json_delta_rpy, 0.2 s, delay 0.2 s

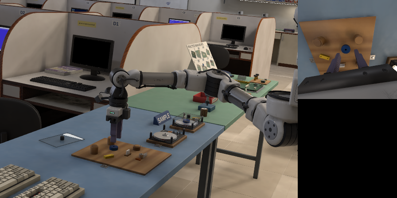R 822 -68 55, -1 0 -100, 5 -100 0, 43. Camera 241 1366 578, 30 -93 -23, -94 -33 8

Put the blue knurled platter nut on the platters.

{"arm": {"position": {"x": -0.1, "y": 0.6, "z": -0.9}}}
